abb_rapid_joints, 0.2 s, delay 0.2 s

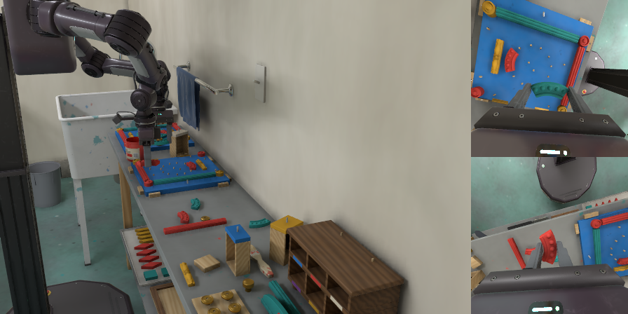R joints 84 58 -123 122 -58 -22 -22, 317 -234 175, 0 -1 -100, 17 98 -1, 28. L joints 32 28 -50 85 -81 -37 45, 423 83 133, -4 -21 -98, -98 -19 8, 74. Torso joints 911. Base. Camera 59 -1689 719, 34 88 -34, 93 -36 0
T_ROB_R: MoveAbsJ [84.5,58.1,-123.5,121.8,-57.8,-22.0,-21.7], vmax, fine, tool0;
T_ROB_R: g_MoveTo 27.7;
T_ROB_L: MoveAbsJ [32.3,27.6,-50.1,85.5,-80.9,-37.4,44.7], vmax, fine, tool0;
T_ROB_L: g_MoveTo 73.6;
Set_torso [910.9];
Set_base [0.0,0.0,0.0];

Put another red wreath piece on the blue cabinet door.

T_ROB_R: MoveAbsJ [86.8,55.4,-126.2,122.5,-56.6,-21.8,-49.5], vmax, fine, tool0;
T_ROB_R: g_MoveTo 0.1;
T_ROB_L: MoveAbsJ [49.6,25.9,-73.6,81.1,-78.4,-25.0,26.9], vmax, fine, tool0;
T_ROB_L: g_MoveTo 64.0;
Set_base [0.0,-0.1,0.0];
